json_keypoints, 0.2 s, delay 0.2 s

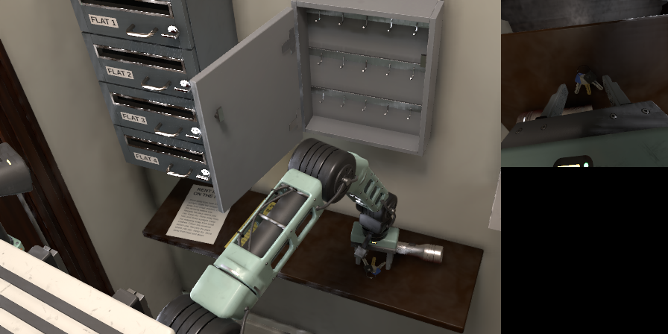R 794 -190 942, 0 1 -100, -25 97 1, 66. Camera -153 -586 2272, 57 45 -69, 53 -84 -12
{"arm": {"points": [794.3, -191.5, 1062.1, 804.9, -231.5, 941.5, 783.2, -148.2, 942.7]}}

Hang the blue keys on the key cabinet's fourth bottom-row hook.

{"arm": {"points": [793.9, -191.3, 1058.3, 804.9, -232.1, 938.0, 783.1, -148.7, 938.6]}}
